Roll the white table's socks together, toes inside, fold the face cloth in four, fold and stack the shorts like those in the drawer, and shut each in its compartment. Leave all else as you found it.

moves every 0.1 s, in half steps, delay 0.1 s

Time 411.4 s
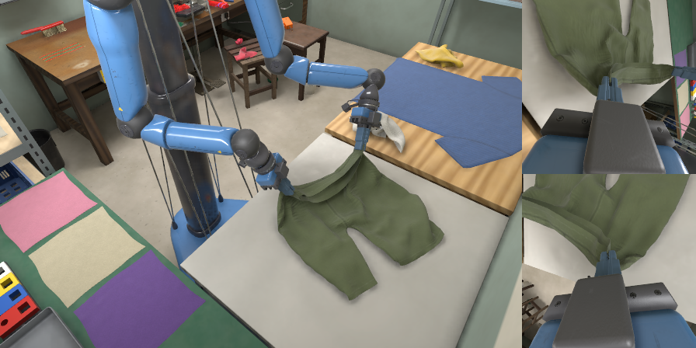C546 R517693416554584502469522407003e410641437 L577692460481570431417452474003e511639515

R506446461505516474500 L504454485488494491500
R505444456501512477500 L500448480488494491500
R504444455496504481500 L495444474487494490500
R504442452494500482500 L493442470486494488500
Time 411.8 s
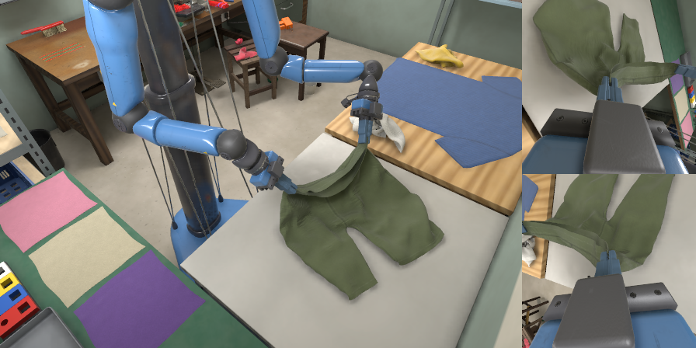C546 R518681406569572498466530411003e405640441 L577681456489565425414455474003e506640516

R504440452495502484500 L495442469486492488500
R503442453495502484500 L495442469487492490500
R504442455494500482500 L493440470486494488500
R504442455494500482500 L493440470486494488500
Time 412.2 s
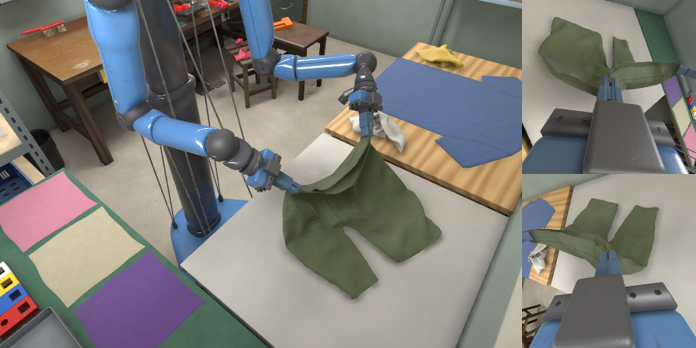C546 R519668396578562495470531410003e407640444 L576668449499558418412461473003e500641517

R503442453492502483500 L494442472486492488500
R503440453492502483500 L494442472486492488500
R504440455495500484500 L494442472487494490500
R503442460495498486500 L494440475490494490500
